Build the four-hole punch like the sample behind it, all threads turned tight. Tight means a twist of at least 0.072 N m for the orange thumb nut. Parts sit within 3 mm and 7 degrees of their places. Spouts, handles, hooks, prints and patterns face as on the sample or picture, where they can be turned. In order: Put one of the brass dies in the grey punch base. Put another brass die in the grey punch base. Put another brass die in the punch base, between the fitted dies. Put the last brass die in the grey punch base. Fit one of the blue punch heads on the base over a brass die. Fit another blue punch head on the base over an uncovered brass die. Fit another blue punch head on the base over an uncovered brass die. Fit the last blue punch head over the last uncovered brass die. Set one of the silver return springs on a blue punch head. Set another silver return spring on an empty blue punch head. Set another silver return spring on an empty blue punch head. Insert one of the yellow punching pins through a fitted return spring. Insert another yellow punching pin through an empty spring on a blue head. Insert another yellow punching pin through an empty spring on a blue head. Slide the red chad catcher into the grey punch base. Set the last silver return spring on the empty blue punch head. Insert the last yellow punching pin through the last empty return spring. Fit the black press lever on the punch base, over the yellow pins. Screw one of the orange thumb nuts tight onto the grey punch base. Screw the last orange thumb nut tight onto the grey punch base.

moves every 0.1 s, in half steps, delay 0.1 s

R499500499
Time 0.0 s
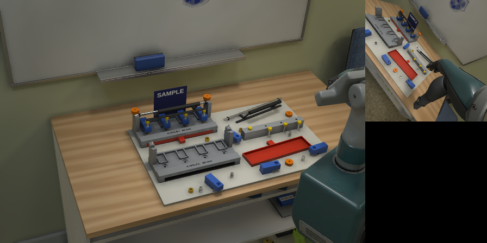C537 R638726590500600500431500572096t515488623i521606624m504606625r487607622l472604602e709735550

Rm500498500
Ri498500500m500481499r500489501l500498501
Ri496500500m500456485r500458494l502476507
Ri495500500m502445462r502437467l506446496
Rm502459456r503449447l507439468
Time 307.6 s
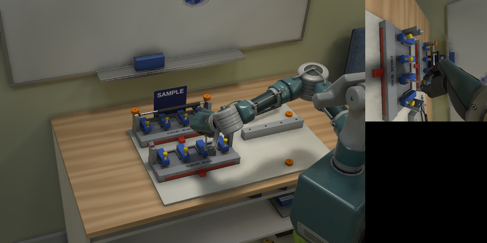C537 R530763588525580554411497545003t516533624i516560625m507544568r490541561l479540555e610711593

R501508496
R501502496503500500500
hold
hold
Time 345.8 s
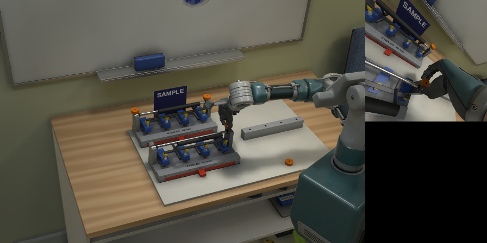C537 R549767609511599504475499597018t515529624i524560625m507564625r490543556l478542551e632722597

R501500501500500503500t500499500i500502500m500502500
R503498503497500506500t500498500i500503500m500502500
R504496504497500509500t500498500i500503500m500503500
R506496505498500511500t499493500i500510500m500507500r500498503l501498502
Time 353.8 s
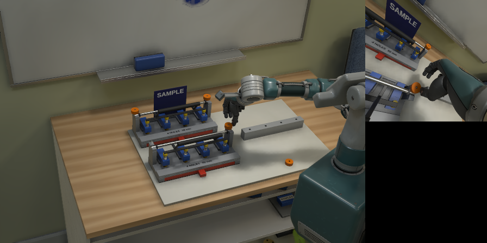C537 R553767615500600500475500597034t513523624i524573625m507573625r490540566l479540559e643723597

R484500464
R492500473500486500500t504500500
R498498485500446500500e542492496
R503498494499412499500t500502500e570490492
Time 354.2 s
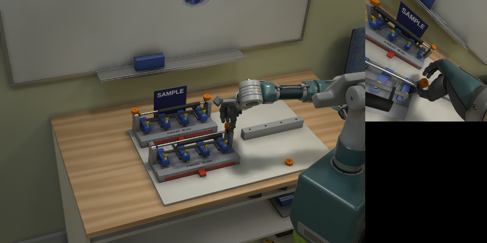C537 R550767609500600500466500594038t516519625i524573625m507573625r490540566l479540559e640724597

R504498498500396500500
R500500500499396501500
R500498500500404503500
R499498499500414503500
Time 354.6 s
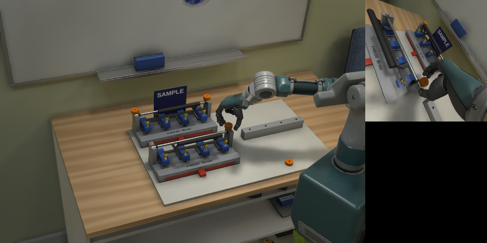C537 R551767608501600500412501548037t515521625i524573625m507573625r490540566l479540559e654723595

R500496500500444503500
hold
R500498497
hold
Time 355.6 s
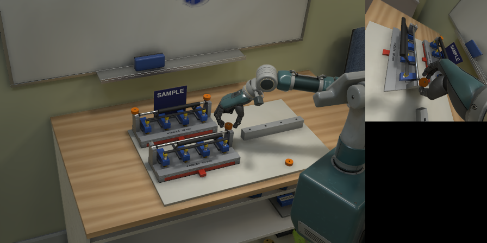C537 R551767609500600500401500517029t515526625i524570625m507569625r490540566l479540559e656724594

Rt500505500i500496500m500495500
Rt500500499i500496500m500495500
Ri500498500m500500499
Rt500508498m499497498
Rt501515497i499496499m499495498r500500497l500500498
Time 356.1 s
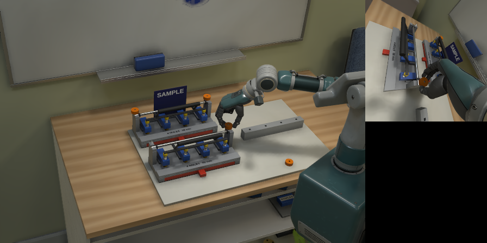C537 R551767609500600500401500517023t515527624i524565625m507565625r490540566l479540559e656724594

R500498497t501519495i499494498m499492497
Ri499493498r500500497l501500497
Rr500500497
Rl501501498
Rr500500497l500500498
Rl500500498
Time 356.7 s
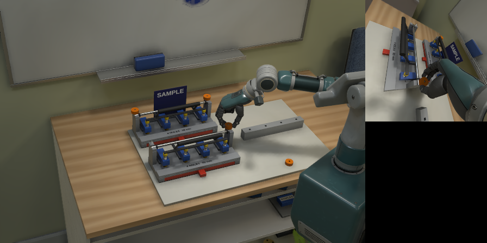C537 R551767609500600500401500517019t515530624i524565625m506563625r490540561l479540555e656724594

Rr500501497l500500498
hold
Rr500501497l500501498
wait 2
R500498497500534500500i499493498m500493498r500501499l500501499
R500498497500570500500
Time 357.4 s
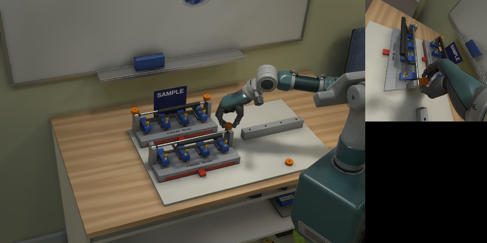C537 R551767609500600500401500517019t515530624i524565625m506563625r490541557l478541552e656724594

R498498496501588499500e479508505
R497498497501596499500
R499498499500600500500
R499498499501600501500
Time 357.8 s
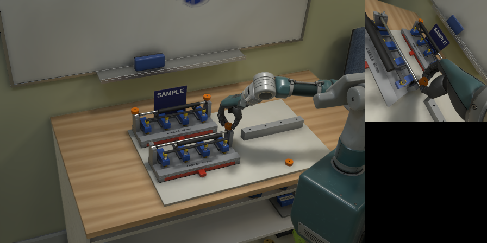C537 R551767609500600500427500569019t515530624i524565625m506563625r490542556l478542551e652725595

R499498499501600499500e415492509
R499498499501600499500
R499498499501600499500e409488501
R500498497500600497500e408462496
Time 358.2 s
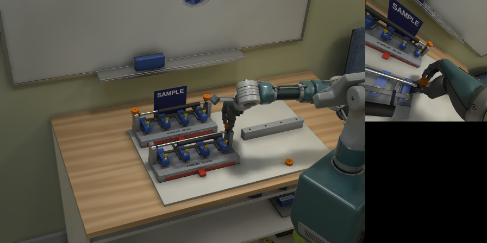C537 R551767609499600500491500600019t514530624i524565625m506563625r490542556l478542551e635724597

R500498497500600497500
R500498497500598497500
R501498499501572499500e444422487
R501496499501536499500
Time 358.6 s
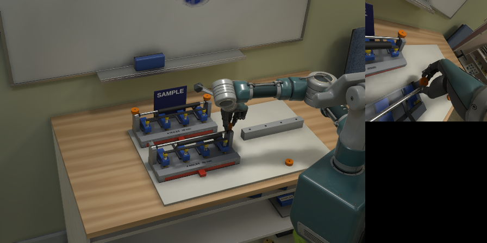C537 R550767608500600500559500581019t514530624i524565625m506563625r490542556l478542551e617718595

Rt504516495i498493498r499501499e493476496
hold
hold
R501498499500518500500e486486495
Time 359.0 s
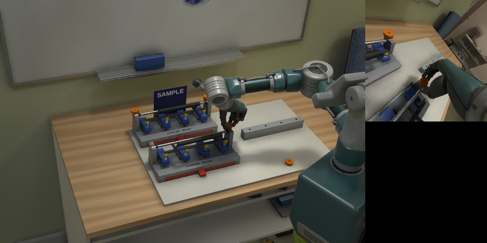C537 R550767609500600500571500570019t514530624i523565625m506563625r490543556l478542551e614710594

R500498497500534500500e474474490
R500496497500530500500e478478491
Re488486495
R501496499499504499500
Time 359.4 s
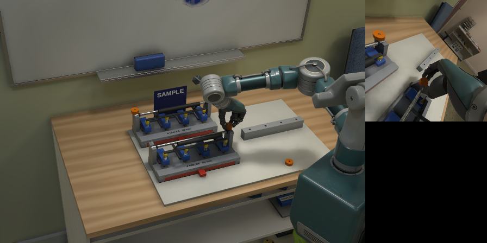C537 R550767609500600501582500558019t514530624i523565625m506563625r489543556l478542551e610706593

hold
R501498499500502500500
hold
hold
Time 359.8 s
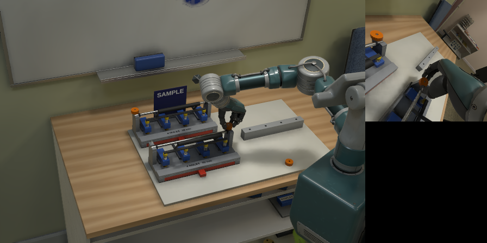C537 R550767609501600500583500556019t514530624i523565625m506563625r489543556l478542551e610705592

R500496497500518500500e486482492
R500496497500534500500e474474487
R500496497500528500500e480482489
R500496497500514500500e487490493
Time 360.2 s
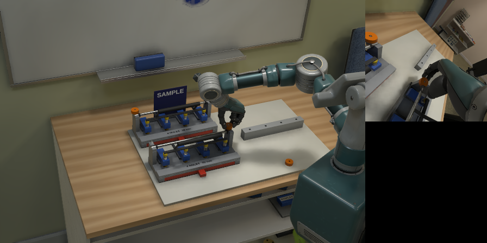C537 R550767609500600500589500546019t514530624i523565625m506563625r489543556l478542551e607702591

Rt506516496
hold
hold
hold
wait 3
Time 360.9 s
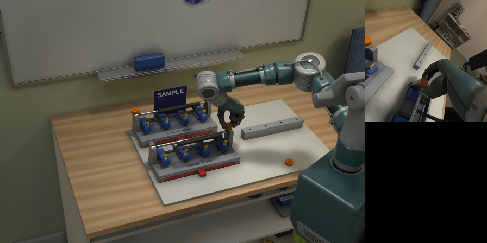C537 R550767609500600500592500540019t513530625i523564625m506564626r489543556l478542551e606701590

R500496497500520500500t507517495e484488491
R500496497500536500500e474478484
R499496499503528500500
R500496500501514501500e488486492
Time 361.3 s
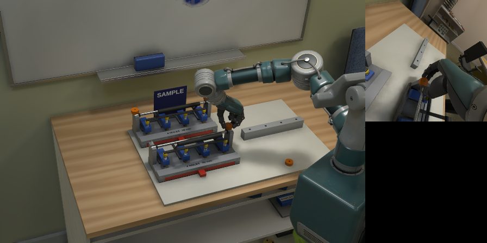C537 R550767609501600499596500528019t513530624i523565625m506564626r489543556l478542551e603698589

R501496499
Rt510517495m500491496
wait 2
Rt505509498i499496499m500495498
R500494497t499500500i500499500m499500500
Rt500499500i500501500m500501500
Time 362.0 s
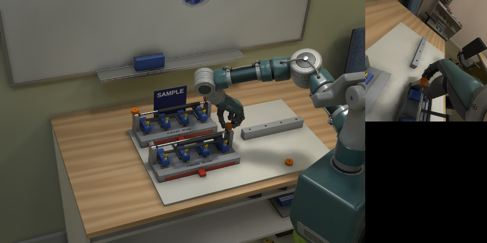C537 R550767609500600500597500523020t512530624i523565625m506565626r489543556l478542551e602696588

R500492497t500499500i500502500m500502500
R500484497t501499500i500503500m500502500
R504474496t501498500i500503500m500503500e500482494
R521474489500494500500t501493500i500506500m500505500r500499504l501498502e517466497
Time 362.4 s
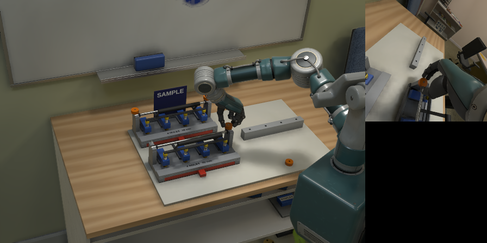C537 R550765609500600500597500523024t512528625i523567625m506567626r489543556l478542551e603696588

R542482481500486500500t502494500i500504500r500499503l500499503e540466504
R567502472500480500500i500502500r500498507l501498506e566476515
R586520466501476499500r500499504l500500504
R593532464501472499500t501500499l500500502
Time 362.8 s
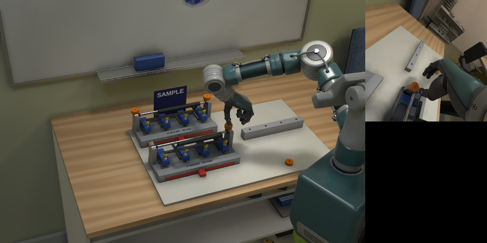C537 R559762606500600500595500531035t514522625i523572625m506572626r490541560l478540554e611689588

R592538463499472499500r500500502l500500502
R592540463499472499500t501500500m500500499
R592540463499472499500r500500502
R592540463500472500500r500500502l501500501
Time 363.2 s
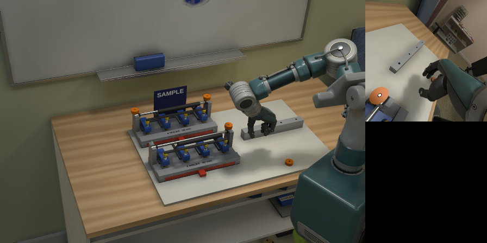C537 R579770598500600500587500550035t514522624i523571625m506572626r490541564l478540558e630689592

R591540464500474500500
R584542466500476497500e585544502
R572544469500478497500r500500501l500499501e585566502
R550538478500484500500e564556499
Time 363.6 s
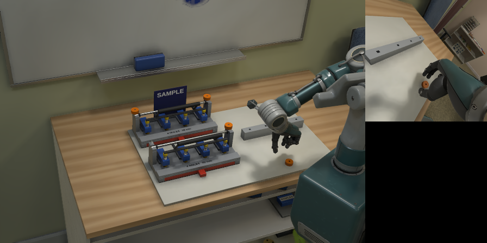C537 R598779591500600500575500566035t515521625i523571625m506572625r490541565l479540559e649696593

R525526488e534536499
R508514494e511522500
R500506497e510518501
R499502499
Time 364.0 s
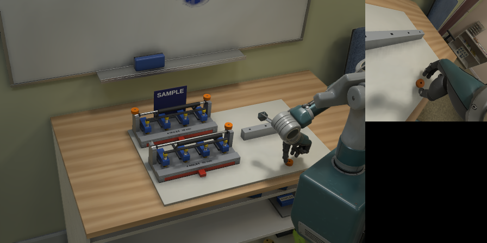C537 R605785588500600500570500571035t515521625i523571625m506572625r490540566l478539560e657705593

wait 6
R500500497
hold
hold
hold
R501510499501498499500
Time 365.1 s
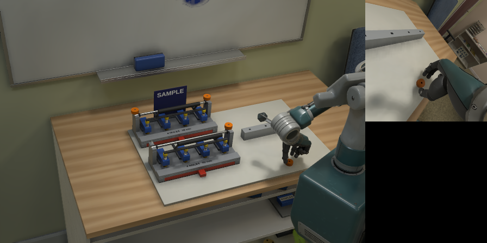C537 R605786588500600500570500571035t515521625i523571625m506572625r490540566l478539560e658706593

R501520499
R500522497
R500520497
R500512497
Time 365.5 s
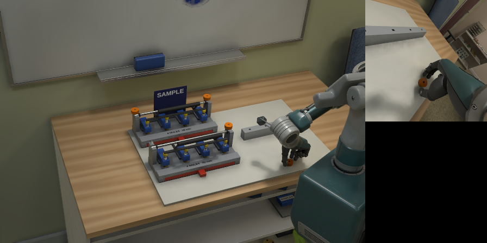C537 R605790588501600500570499572035t515521625i523571625m506572625r490540566l478539560e656707594

hold
hold
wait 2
Rt500505500i500495500m500496500
R500498500
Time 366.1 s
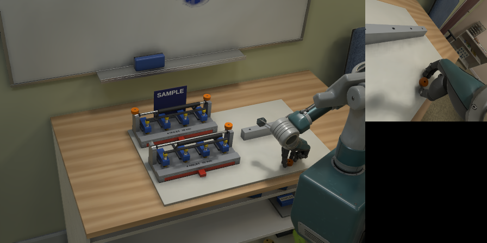C537 R605790588500600500570500572035t515522624i523571625m506572625r490540566l478539560e656708594

Rt500505500i500495500m500496500
Rt500505500i500495500m500496500
Rt500505500i500495500m500496500
Rt500505500i500495500m500496500
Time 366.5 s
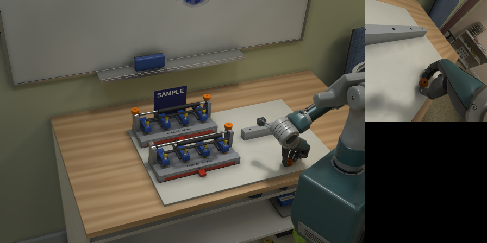C537 R605790589500600500570500572025t515526625i523565625m506567625r490540566l478539560e656708594

R500500497t500500499i500501500m500496501
Rt500503499i500498499m500499500
Rt501508498i500496499m500499499r500500499l501500499
Rt501513498i499493499m500497498r500500497l501500497
Rt501511498i499495499
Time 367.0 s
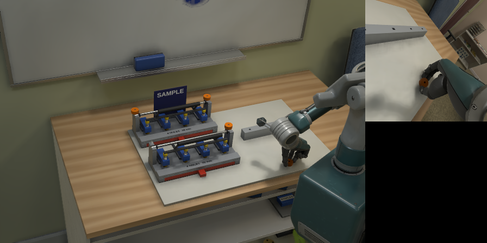C537 R605790589500600500570499572022t515527625i524564625m506564625r490540566l478539560e656708594

Rr500500497
R500498497t501511497i499494498m500496498r500500497l501501497
R500484497i499493498
R500464497r500500497
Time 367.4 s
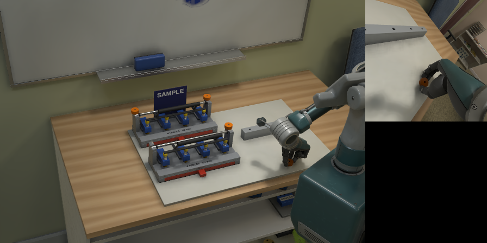C537 R605790589501600500570499572020t515529625i524564626m506564625r490540562l479539556e656708594

R496434496500498500500r500501497l500500498
R489410498500494500500l500500498e522464488
R480398498500488500500e515456487
R469398496500482500500t501512497i499492498m500495499r500501498l500501498e507456490
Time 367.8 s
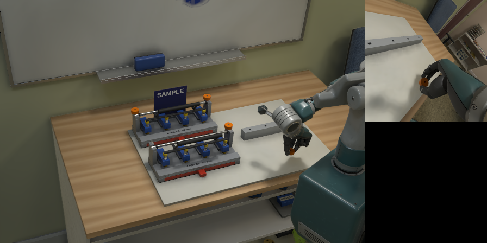C537 R603775589500600500568500574020t515529625i524564626m506564625r490541559l479540553e659703592

R447408495500470500500e486456495
R429424494500458500500r500501498
R415450495500448500500t502512497m500495498r500501499l500501499
R408472494500444500500
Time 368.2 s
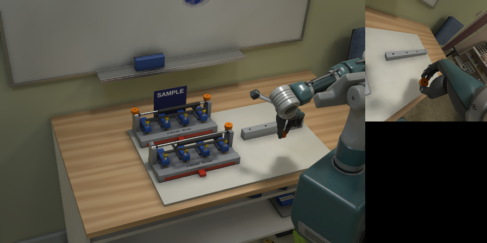C537 R591757588500600500547500588020t515529625i525563626m506564625r490542557l478541551e656694591

R406486492500442500500
R405490494500442500500e458484502
R405490494501442501500e462486500
R405490494501442501500e466494501
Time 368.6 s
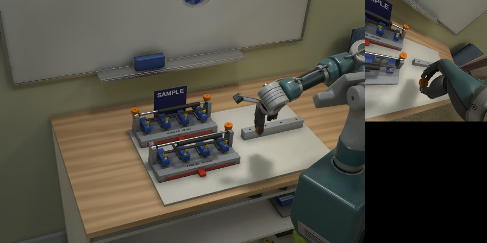C537 R574754587501600500512500599020t515529625i525563626m506564625r490542556l478542551e645689591

R406490492500442503500e470500503
R405490494500442503500e470502503
R406492495499442501500e472504504
R405492494499440501500e468506503
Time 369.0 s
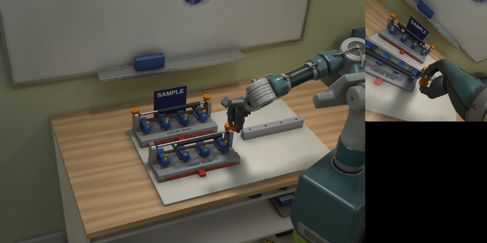C537 R551752586501600500464500593020t515529625i525563626m506564625r490542556l478542551e637688592

R405490494500440503500
R406492495501442501500
R406492495500442503500
R405492494499442501500
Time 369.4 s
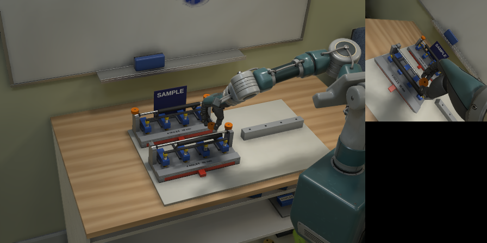C537 R531750585501600501428500570020t515529625i525563626m506564625r490542556l478542551e629689592

R405490494499442501500e448516498
R405492494500442503500e439520495
R406492495500442503500e435528494
R406494495499442501500
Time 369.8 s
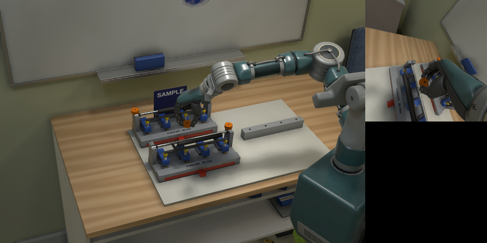C537 R511748584500600500406500533020t515529625i525563626m506564625r490542556l478542551e617692591

R405496496499442501500
R406504495501444501500
R418522495501450501500
R435538494501458501500
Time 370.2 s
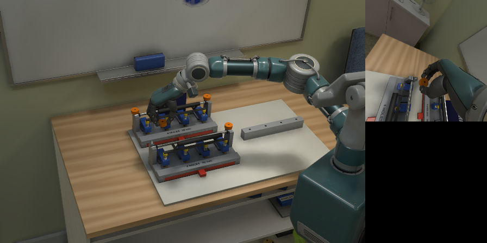C537 R490747583500600500400500492020t515529625i525563626m506564625r490542556l478542551e599701587

R463542496500474503500
R487534496
R501520499501498501500
hold
